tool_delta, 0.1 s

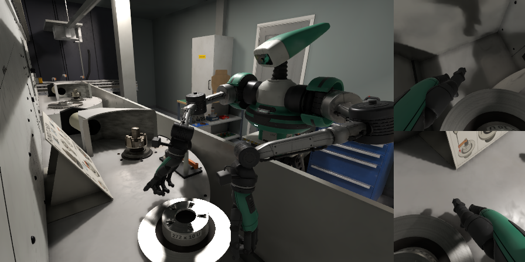R -88 422 581, 22 86 -47, -74 46 49, 0, tips 65 95 80, 23 80 105, 5 84 111, -13 78 106, -32 68 91. L 73 418 418, -52 82 22, -60 -54 59, 0, tips 64 -96 80, 23 -80 105, 4 -84 111, -14 -79 106, -31 -68 91. Base. Camera 1415, 0 31 95, 100 -2 0

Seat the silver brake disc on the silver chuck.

R497506506500500500500t500500500i500500501m500500500r500500500l500500500 L515514507495495504500t500500500i500500500m500500500r500501501l500500500 B500500500
